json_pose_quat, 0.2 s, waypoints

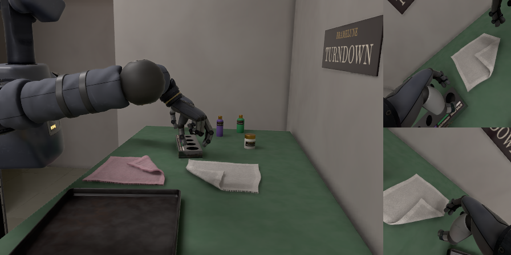R 536 1 139, 3 0 -100, 97 -25 3, 47, tips 15 16 124, 24 78 125, 6 78 126, -10 40 66, -22 39 60. L 527 262 135, 3 -1 -100, -97 25 -3, 46, tips 15 -16 124, 24 -78 125, 7 -78 125, -10 -40 66, -22 -39 60. Base. Camera 405 -1006 404, 12 97 -21, 99 -12 1
{"right": {"position": [0.536, 0.001, 0.139], "rotation": [0.011, 0.790, 0.613, 0.011], "gripper": 0.047, "thumb": [0.015, 0.016, 0.124], "index": [0.024, 0.078, 0.125], "middle": [0.006, 0.078, 0.126], "ring": [-0.010, 0.040, 0.066], "little": [-0.022, 0.039, 0.060]}, "left": {"position": [0.527, 0.262, 0.135], "rotation": [0.009, -0.614, 0.789, -0.013], "gripper": 0.046, "thumb": [0.015, -0.016, 0.124], "index": [0.024, -0.078, 0.125], "middle": [0.007, -0.078, 0.125], "ring": [-0.010, -0.040, 0.066], "little": [-0.022, -0.039, 0.060]}, "base": [0.000, 0.000, 0.000]}

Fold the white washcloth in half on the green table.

{"right": {"position": [0.543, -0.018, 0.109], "rotation": [0.018, 0.808, 0.589, 0.013], "gripper": 0.046, "index": [0.023, 0.078, 0.125], "middle": [0.006, 0.077, 0.125], "little": [-0.021, 0.039, 0.060]}, "left": {"position": [0.606, 0.185, 0.109], "rotation": [0.013, -0.589, 0.808, -0.017], "gripper": 0.047, "middle": [0.006, -0.077, 0.125], "little": [-0.021, -0.039, 0.060]}}
